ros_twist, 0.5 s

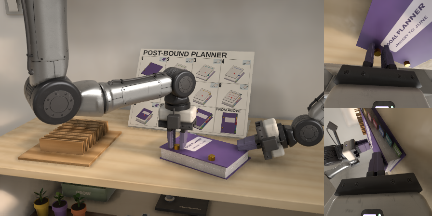R 146 -221 807, 44 84 -32, -15 -29 -95, 0. L 197 -50 815, 0 0 -100, -54 -84 0, 20. Base. Camera -636 216 1184, 92 -25 -29, -26 -96 -1

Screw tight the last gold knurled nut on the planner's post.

right_twist: {linear: {x: 0.000, y: 0.000, z: 0.000}, angular: {x: 0.00, y: 0.00, z: 0.00}}
right_gripper: {position: 0.000}
left_twist: {linear: {x: 0.006, y: 0.001, z: -0.001}, angular: {x: 0.00, y: 0.00, z: 0.12}}
left_gripper: {position: 0.020}
cmd_vel: {linear: {x: 0.000, y: 0.000}, angular: {z: 0.000}}
